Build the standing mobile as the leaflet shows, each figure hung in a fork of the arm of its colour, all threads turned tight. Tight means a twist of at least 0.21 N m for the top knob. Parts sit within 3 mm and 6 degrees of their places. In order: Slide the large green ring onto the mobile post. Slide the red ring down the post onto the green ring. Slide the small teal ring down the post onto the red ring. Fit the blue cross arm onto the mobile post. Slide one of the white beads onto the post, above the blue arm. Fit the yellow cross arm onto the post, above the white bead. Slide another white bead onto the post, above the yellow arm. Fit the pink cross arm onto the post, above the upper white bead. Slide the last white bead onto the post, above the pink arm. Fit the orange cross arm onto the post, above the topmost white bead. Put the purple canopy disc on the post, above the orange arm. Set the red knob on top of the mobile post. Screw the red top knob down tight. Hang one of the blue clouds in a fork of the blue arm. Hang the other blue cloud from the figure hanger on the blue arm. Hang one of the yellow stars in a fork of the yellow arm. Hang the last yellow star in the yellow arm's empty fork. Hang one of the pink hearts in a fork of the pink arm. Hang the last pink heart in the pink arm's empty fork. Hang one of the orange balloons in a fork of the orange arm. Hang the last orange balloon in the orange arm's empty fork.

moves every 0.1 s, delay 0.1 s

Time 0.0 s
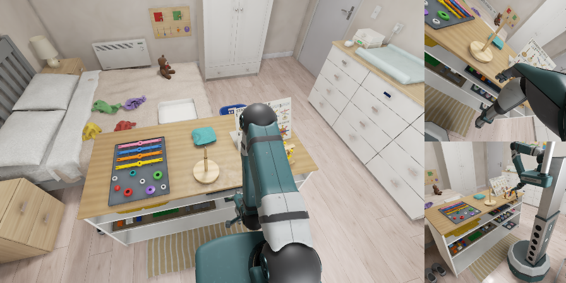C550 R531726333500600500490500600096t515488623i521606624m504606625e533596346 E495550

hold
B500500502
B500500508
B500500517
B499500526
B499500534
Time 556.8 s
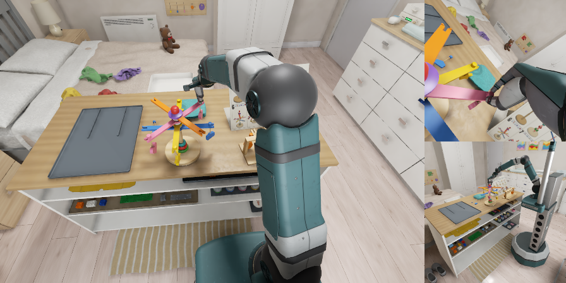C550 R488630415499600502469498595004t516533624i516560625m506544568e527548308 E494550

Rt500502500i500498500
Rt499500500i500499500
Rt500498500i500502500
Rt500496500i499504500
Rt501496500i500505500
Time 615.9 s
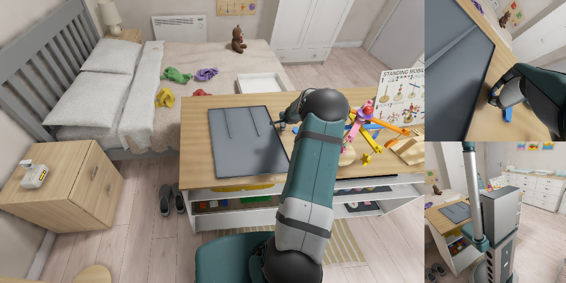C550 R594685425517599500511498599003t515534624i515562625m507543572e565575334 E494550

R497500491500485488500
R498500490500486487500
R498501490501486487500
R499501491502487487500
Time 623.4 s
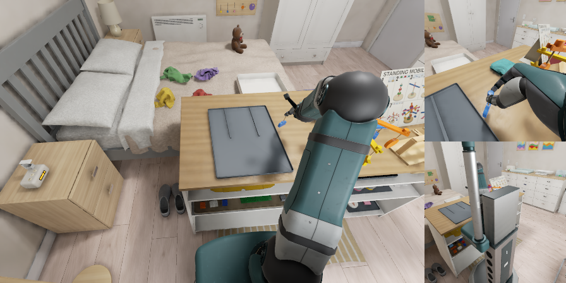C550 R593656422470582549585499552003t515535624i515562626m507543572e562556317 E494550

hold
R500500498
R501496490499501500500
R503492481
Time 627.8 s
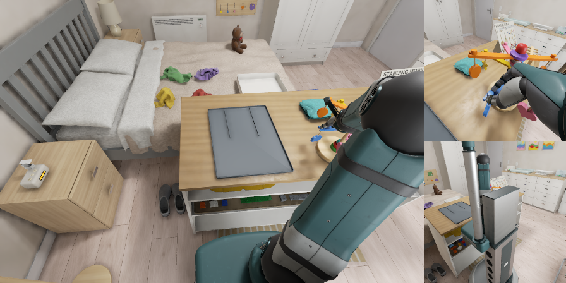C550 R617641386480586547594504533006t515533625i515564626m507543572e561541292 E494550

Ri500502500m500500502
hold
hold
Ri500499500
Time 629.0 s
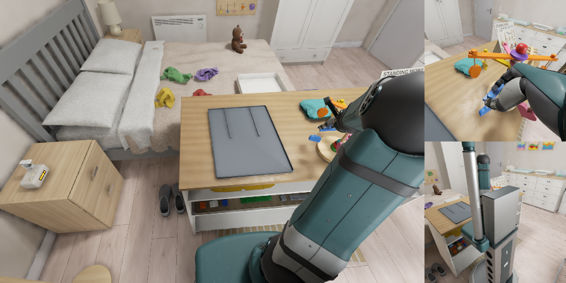C550 R617641386480586547594504533013t515527625i515567626m507543574e561541292 E494550

hold
hold
hold
hold
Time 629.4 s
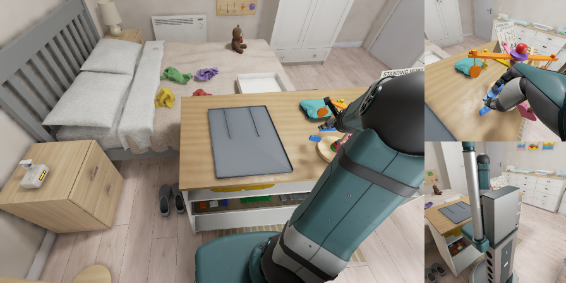C550 R617641386480586547594504533013t515527625i515567626m507543574e561541292 E494550

hold
hold
hold
hold
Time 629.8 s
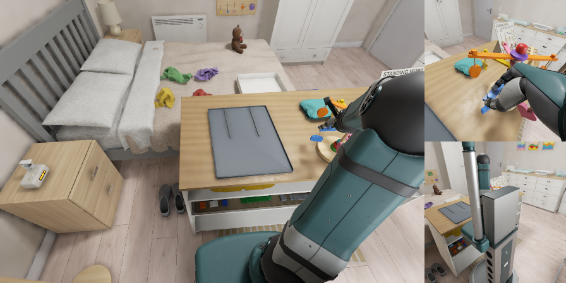C550 R617641386480586547594504533013t515527625i515567626m507543574e561541292 E494550

hold
hold
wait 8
R501500500
R502500501
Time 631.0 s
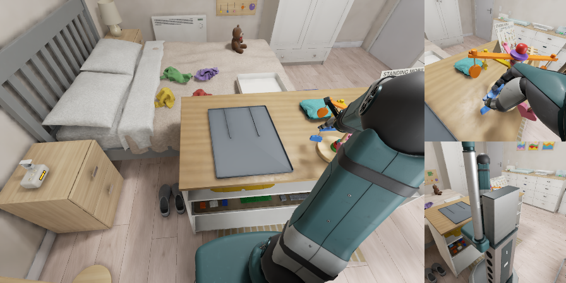C550 R617641386480586547594504533013t515527625i515567626m507543574e561541292 E494550

R502500501
R502500501501501500500
R502500501
R502500501
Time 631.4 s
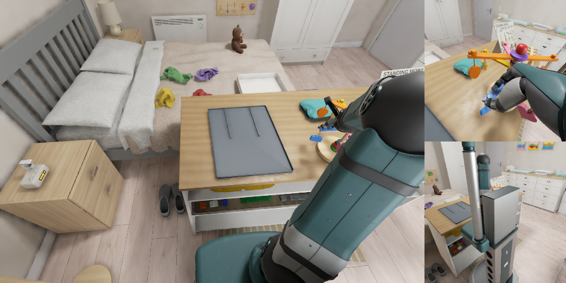C550 R618641386480586548595504532013t515527625i515567626m507543574e561542293 E494550

R502500501
hold
hold
hold
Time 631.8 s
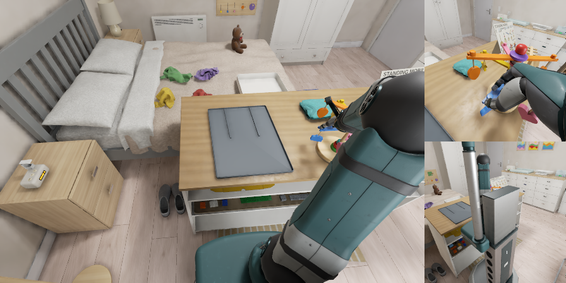C550 R618641387481585548595503532013t515527625i515567626m507543574e562542293 E495550

hold
R497494499
R495487498499499500500
R496478497
R498473498t501495500i500505500
R502476497498501501500t501490500i500510500
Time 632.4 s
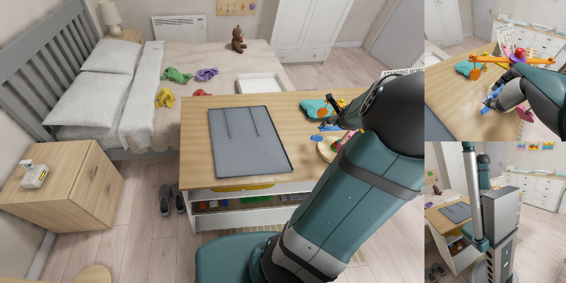C550 R617636386480586547594504533013t515527625i515567626m507543574e560540290 E495550

R506480494496501502500t500491500m499500501
R513477487493503504500
R521469480491504505500
R526462474490506506500
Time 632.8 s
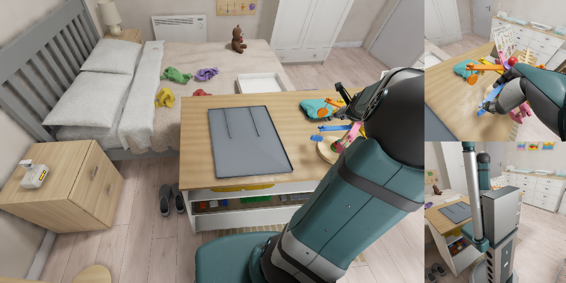C550 R619627383478588543595508531027t515518625i515576626m506543574e557539286 E494550

R529460472489506507500
R530459471489506508500
R530460470489506508500
R530461470491506508500
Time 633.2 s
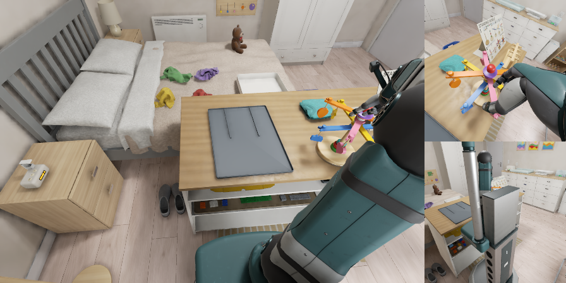C550 R630611372473591532596521521028t515517625i515577626m506543575e558538282 E495550

R529464471492506507500
R523473476494505506500
R517482483495503504500
R509491491
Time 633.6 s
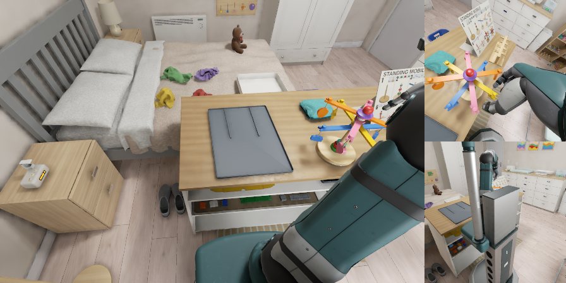C550 R641596361466591525594532510028t515517625i515577626m506543575e563539283 E495550

hold
R500499499500500500500
R500500500
hold
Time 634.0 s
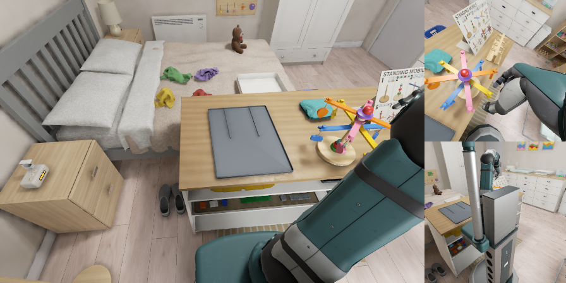C550 R643594358465591523594534508028t515517625i515577626m506543575e565540284 E495550

hold
hold
hold
hold
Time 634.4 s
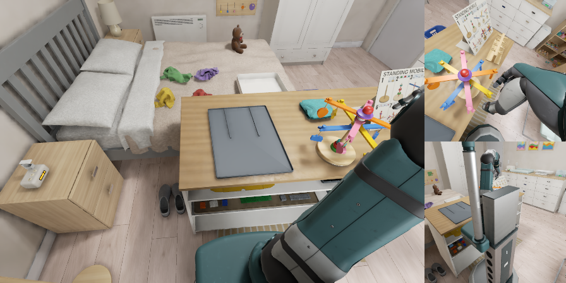C550 R643594358465591523594534508028t515517625i515577626m506543575e565540284 E494550

hold
hold
hold
hold
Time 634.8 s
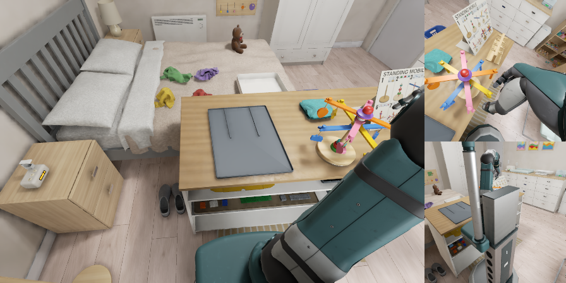C550 R643594358465591523594534508028t515517625i515577626m506543575e565540284 E495550

done
